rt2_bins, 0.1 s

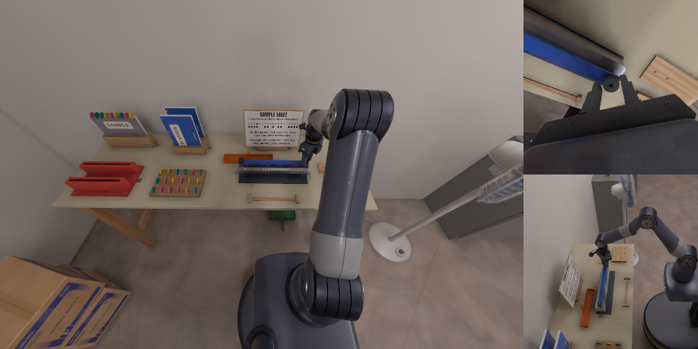R 583 -61 110, 0 0 -100, 68 -74 -1, 36. Base. Head 0 52. Camera 17 153 723, 62 0 -79, 0 -100 0

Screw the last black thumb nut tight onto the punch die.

0 128 128 128 128 128 168 172 128 128 128 128 128
